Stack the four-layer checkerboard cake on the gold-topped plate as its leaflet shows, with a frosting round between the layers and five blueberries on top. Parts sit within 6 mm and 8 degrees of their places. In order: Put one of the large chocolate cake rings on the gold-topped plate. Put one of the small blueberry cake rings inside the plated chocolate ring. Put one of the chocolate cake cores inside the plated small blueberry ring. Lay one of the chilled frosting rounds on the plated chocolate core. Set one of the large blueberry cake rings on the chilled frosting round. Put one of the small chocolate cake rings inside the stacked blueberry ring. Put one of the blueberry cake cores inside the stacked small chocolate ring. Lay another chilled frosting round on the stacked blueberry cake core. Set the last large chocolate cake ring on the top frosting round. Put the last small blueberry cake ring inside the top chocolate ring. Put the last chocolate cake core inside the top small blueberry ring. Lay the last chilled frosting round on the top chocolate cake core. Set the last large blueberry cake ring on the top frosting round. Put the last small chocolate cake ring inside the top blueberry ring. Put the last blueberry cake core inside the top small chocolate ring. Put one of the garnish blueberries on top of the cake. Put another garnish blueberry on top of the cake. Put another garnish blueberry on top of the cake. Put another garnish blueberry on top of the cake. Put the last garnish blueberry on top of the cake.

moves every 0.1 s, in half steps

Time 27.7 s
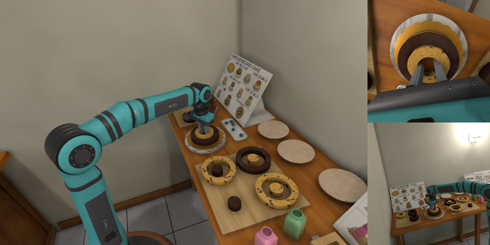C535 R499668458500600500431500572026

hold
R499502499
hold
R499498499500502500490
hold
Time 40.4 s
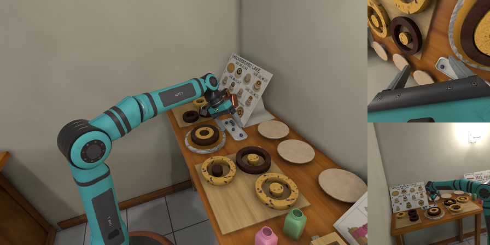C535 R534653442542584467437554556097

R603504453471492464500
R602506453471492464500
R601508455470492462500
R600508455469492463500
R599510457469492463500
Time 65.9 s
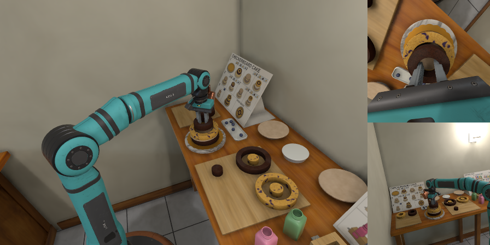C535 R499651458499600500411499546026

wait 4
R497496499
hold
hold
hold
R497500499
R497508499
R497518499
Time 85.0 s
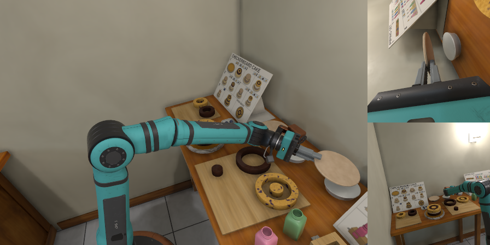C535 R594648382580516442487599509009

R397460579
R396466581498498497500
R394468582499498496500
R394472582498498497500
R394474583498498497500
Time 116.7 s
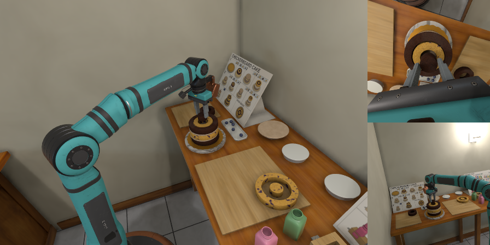C535 R499639459500600500432500574044

R497510497
R496522499
R496532499
R497532500
R499530499
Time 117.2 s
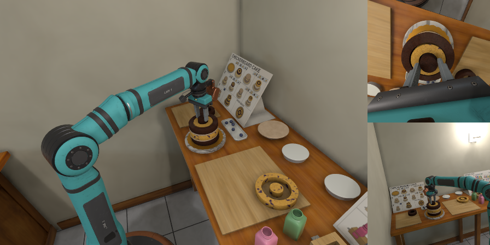C535 R499645459500600500432500574044

R499522499
R499512499
R499504499500500500508
R499500499
hold
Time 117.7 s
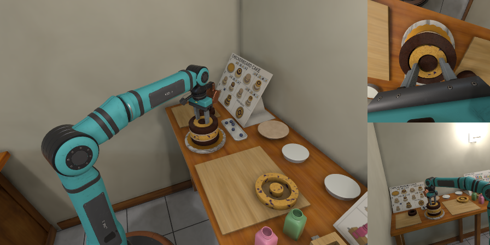C535 R499647459500600500432500574052

hold
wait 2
R501482499504504501500
R506466497510508501500
R521456495519514503500
R539458492527520505500
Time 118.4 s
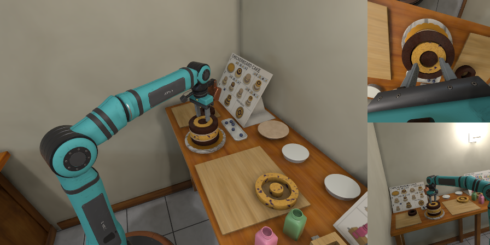C535 R501642458499600507436494577052

R557470488533524507500
R568482485536526506537
R573494482536528505500
R573502482535528505500
R573506482535528505500
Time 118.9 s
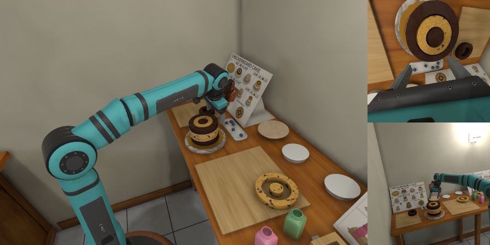C535 R516640455498594533454470583089

R572508484536526505500
R572510484536526505500
R573514482536528504500
R572516482535528505500
R572516482535528504500
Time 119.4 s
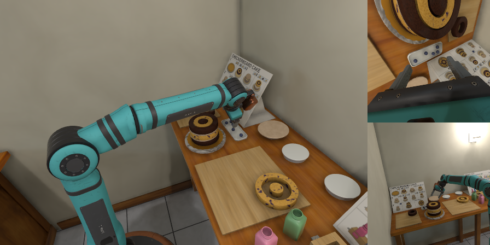C535 R532643452503582556472446580089

R571516481535528504500
R571516481536528506500
R570518481536528506500
R570520482536528505500
R571522482536528505500
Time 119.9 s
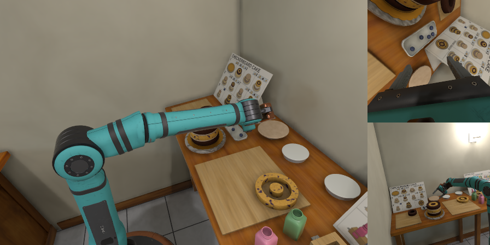C535 R548648448513565575490426567089

R572522481536528504500
R571522480536526504500
R570524479536528505500
R569526480534528505500
R568528479534528505500
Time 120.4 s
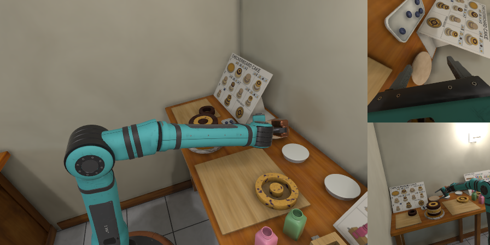C535 R564653444527545585505411545089

R566530480535526505500
R566534480531524505500
R553532483521518503500
R536526488
R518514492
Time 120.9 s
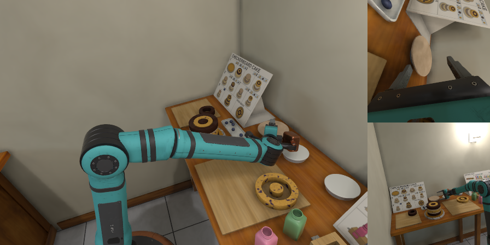C535 R576660440538531587513405528089

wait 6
R496498502
hold
hold
hold
R502496508501500497500
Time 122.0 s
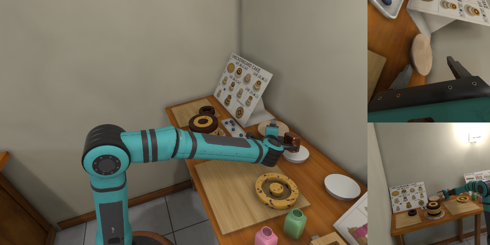C535 R576661440538531587513405528089

R503498516
R506502523
R509504525
R508504523
R506502519
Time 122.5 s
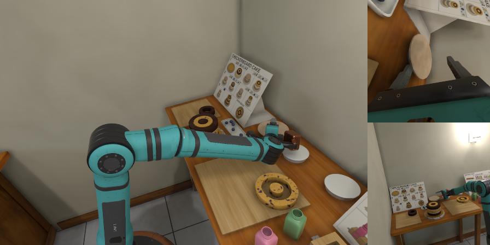C535 R578662444538531587512405528089

R501500513
hold
hold
R497496499500500500460
R497496499500500500460
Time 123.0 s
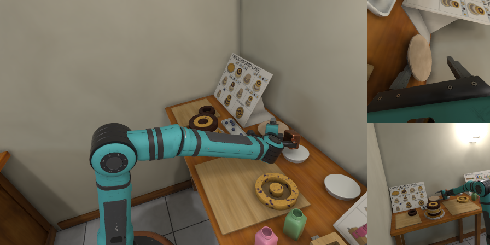C535 R579662446538531587512405528083

R497496499500500500460
R497498499500500500460
R497498499500500500471
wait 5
R498496501
hold
hold
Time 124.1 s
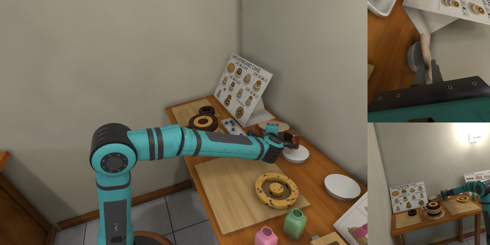C535 R579663446538531587512405528014

R497496499500500500495
hold
hold
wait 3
R498490501505500498500
R500478504513500494500
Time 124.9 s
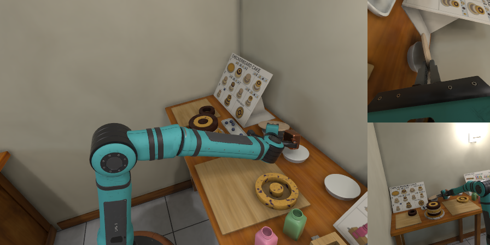C535 R579662446538530587512405528008

R501462506516500493500
R499446507515500493500
R485434496511494495500
R464428479509482496500
R447430465508472499500
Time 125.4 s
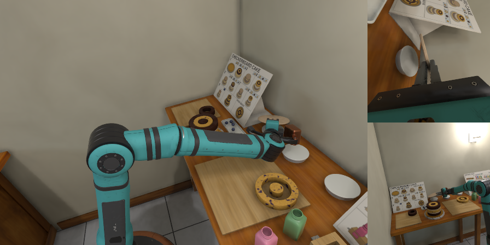C535 R577652446536520591508402519009

R439438463506468500500
R434448467506468500500
R428452470506468500500
R421452474506468500500
R417454477506468500500
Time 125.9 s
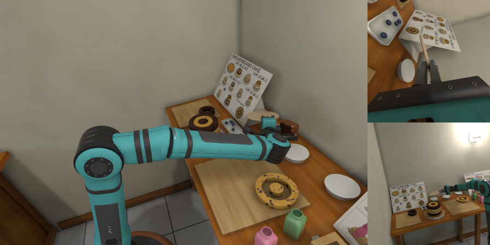C535 R563640439514516598504401516009

R409456483506466501500
R399458484508464500500
R386458488508460501500
R376460493508456501500
R372464502508454501500
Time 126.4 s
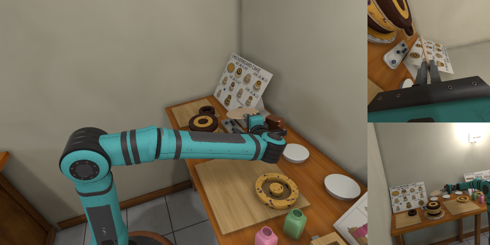C535 R542632436488511599500401511009

R368470511508454500500
R370478522508454500500
R374486532508454501500
R385496541508458501500
R405506545508464500500
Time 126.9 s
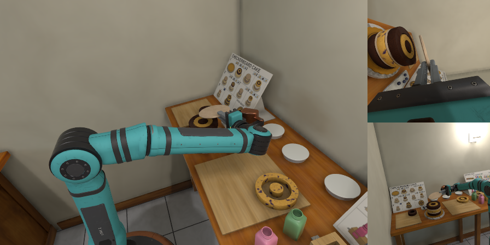C535 R515628440456506590498400506009

R430510544506474500500
R452510539
R471508528
hold
hold
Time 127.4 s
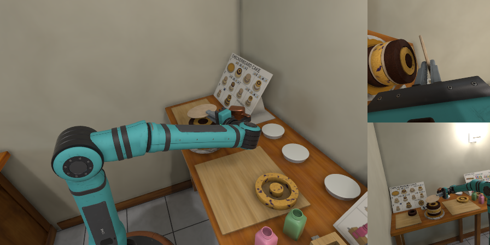C535 R505630448446504584498400503009

hold
hold
R496514499493500496500
R494530498486500491500
R494536498484500491500
R495532497488500492513
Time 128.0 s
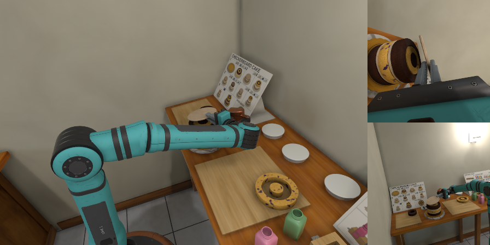C535 R505633448446509584495400508009

R497520498
hold
hold
R497500501497500498500
R497502501488500493500
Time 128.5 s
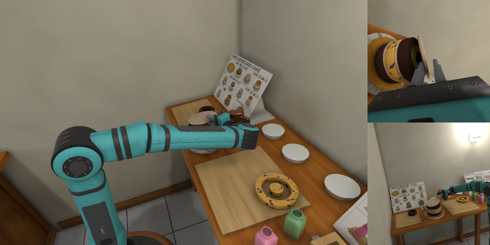C535 R505637447447514583492401512022

R497506501480500487500
R496510500471500482500
R496512500470500479500
R498512499469500478500
R498510499469500478500
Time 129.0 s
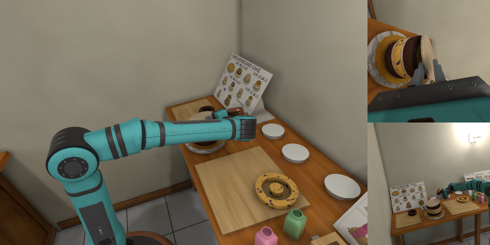C535 R505640448450535579481406530022

R498510499468500480500
R499510497470500481500
R505506489478500486500
R510502480
R514498471
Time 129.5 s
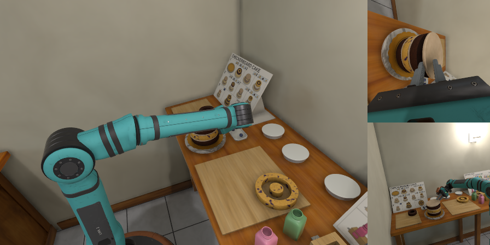C535 R506642446455555570470417547022

R516498470
R513498475
R508498484
R503498492
hold
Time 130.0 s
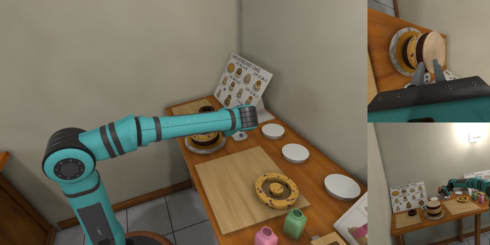C535 R509642441455555570470417547022

hold
hold
R503492488498500499500
R514488471495500497500
R533496443484500488500
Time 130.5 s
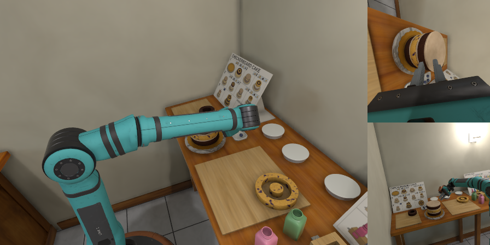C535 R510641440455556569470417548022

R551510419474500481500
R563520400466500476500
R570524391461500475540
R573524385460500474540
R574526384458500473540
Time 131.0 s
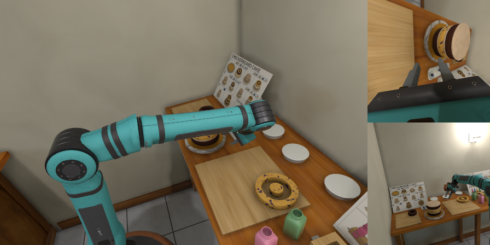C535 R525646417467579552457439567056

R572526382458500473500
R572528383458500473500
R572528382458500473500
R574530383458500473500
R573534385458500473500
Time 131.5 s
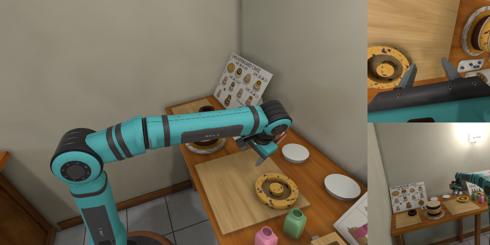C535 R541653392484595526449470581063

R573538385458500473500
R568542392460500473500
R561544403464500475500
R546538427476500482500
R530530453
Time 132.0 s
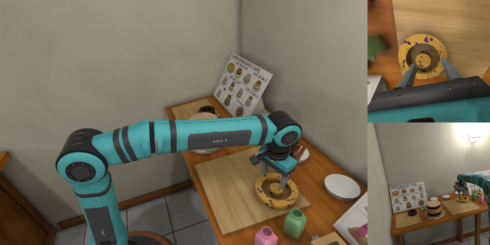C535 R555662371500600502447498585063

R515518476
R505508489
R498500496498500499500
hold
R497496501
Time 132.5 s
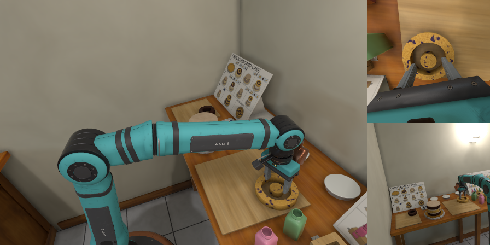C535 R556664369500600500447500585063

hold
hold
R498510499
R499524497
R499538497
R498540499
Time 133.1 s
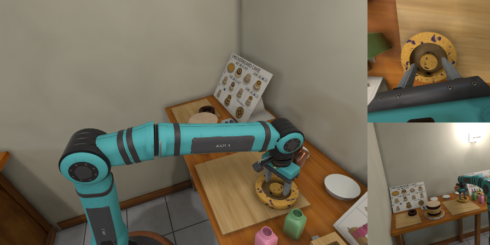C535 R556667369500600500447500585063

R496534500
R497522501
R497510501
R497504501500500500516
hold
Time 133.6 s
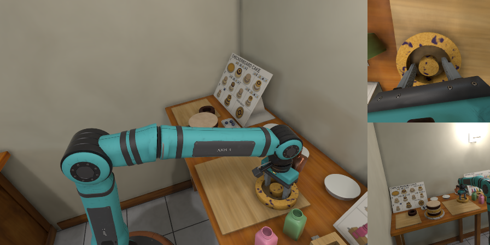C535 R556672369500600500447500585063

hold
R498498499
hold
hold
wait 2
R497478501
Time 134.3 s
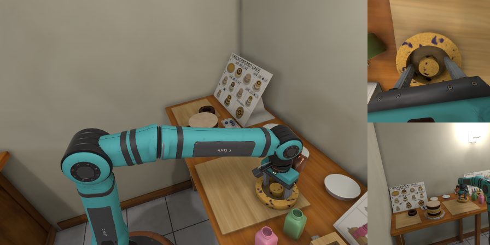C535 R556673369500600500447500585076

R494458501
R486436515
R475426532
R461424558
R448426579
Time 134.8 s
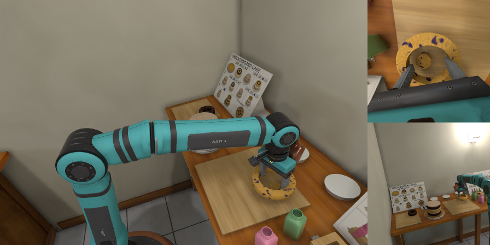C535 R554663372500600500447500585076

R439430594
R433436599
R430444605
R429450606
R427454608
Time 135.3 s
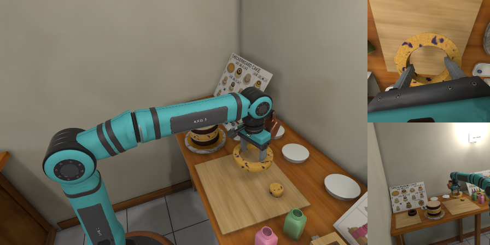C535 R540648395500600500447500585076

R427458608
R426464610
R427466612500500500500
R427470612
R424474613
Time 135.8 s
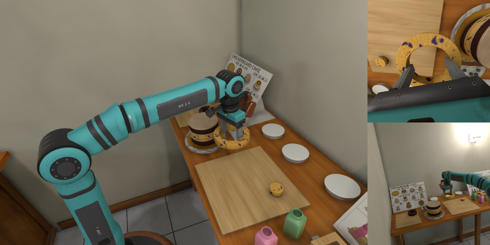C535 R524641419501600499447501585076

R425478611
R424482613
R426488614
R427494612
R431500606
